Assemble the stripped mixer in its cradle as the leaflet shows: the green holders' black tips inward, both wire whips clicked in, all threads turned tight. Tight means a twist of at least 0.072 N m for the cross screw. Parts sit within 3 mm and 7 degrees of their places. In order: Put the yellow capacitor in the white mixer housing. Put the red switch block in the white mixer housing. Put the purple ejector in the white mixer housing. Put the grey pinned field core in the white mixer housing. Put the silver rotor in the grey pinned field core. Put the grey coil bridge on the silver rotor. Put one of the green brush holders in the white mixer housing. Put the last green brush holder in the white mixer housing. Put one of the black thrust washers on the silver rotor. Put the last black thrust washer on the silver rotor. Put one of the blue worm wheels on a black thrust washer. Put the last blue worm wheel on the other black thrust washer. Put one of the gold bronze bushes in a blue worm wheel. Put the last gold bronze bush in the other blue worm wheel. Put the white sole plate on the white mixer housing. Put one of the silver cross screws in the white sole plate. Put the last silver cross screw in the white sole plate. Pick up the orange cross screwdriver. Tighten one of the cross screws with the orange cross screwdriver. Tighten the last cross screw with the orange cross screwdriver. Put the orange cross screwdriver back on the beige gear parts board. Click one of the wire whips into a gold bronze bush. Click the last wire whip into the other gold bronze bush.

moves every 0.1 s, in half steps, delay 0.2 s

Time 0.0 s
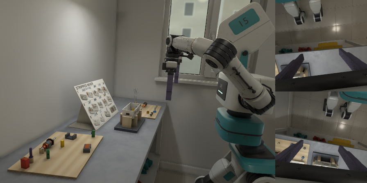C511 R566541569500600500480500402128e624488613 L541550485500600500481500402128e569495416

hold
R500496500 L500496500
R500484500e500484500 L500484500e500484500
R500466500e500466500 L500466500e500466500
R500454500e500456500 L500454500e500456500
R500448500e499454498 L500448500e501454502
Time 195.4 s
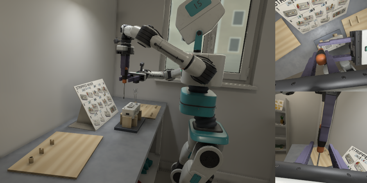C511 R480540548451506413413499549055e570540656 L481533550500600501550500587029e508479480

R514498523
R524498541
R532496559
R535496571
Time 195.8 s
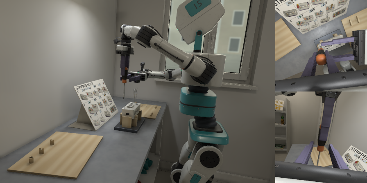C511 R482540552451506413413500549055e573540657 L481533549500600501550499587029e508479480

R534496579500500500500
R529496585
R528496588
R527498590e557464515
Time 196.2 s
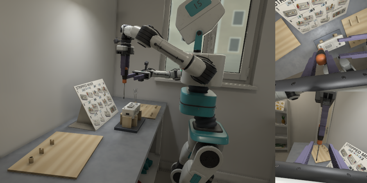C511 R490539568450506413413499550055e587539662 L481533550500600501550499587029e508479480

R527496592e552460513
R525496593
R527498590
R524496581
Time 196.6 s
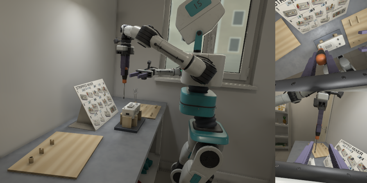C511 R496538588450506413413499550055e601532666 L481533550500600501550499587029e508479480

R518498562
R510500539
R504500518
hold
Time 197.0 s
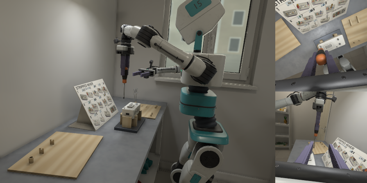C511 R501538603450506413413499550055e608524667 L481533550500600501550499587029e508479480

hold
L501502497500482500500
L503504495501460502500
L502506493501436502500
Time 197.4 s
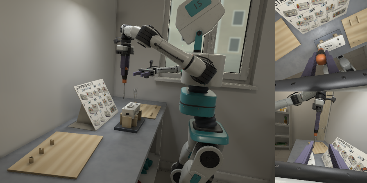C511 R501538605450506413413499550055e609524667 L481533549500600501548500588029e508479480

L504508492500416500500
L506508492500404500500e512478490
L505508490501398502500
L503508491501396502500
